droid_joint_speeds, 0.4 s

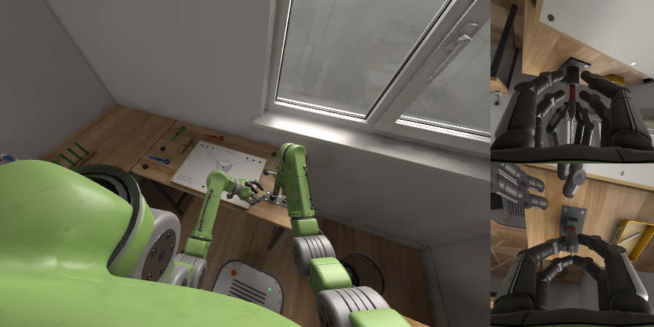R joints -26 16 19 76 123 145 137, 503 10 105, 0 0 -100, 98 20 0, 11, tips 16 -13 145, 18 13 145, -18 5 142, -18 -4 142. L joints 9 -18 17 102 72 -100 -126, 458 94 75, 36 -61 -71, 86 51 0, 24, tips 18 20 147, 18 -20 147, -18 -20 147, -18 20 147. Torso joints 773. Base. Camera 101 28 810, 55 21 -81, 36 -93 0

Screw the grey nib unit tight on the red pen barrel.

[0.00, 0.00, 0.01, 0.00, -0.01, 0.01, -0.01, 1.00, -0.001, -0.038, 0.026, -0.001, 0.048, 0.047, 0.000, 0.038, 0.036, 0.000, -0.039, 0.037, 0.02, -0.01, 0.00, 0.01, 0.02, -0.02, -0.01, 0.76, 0.000, 0.014, 0.000, 0.000, -0.013, -0.001, 0.000, -0.012, 0.000, 0.000, 0.014, 0.000, 0.000, 0.000, 0.000, 0.000]
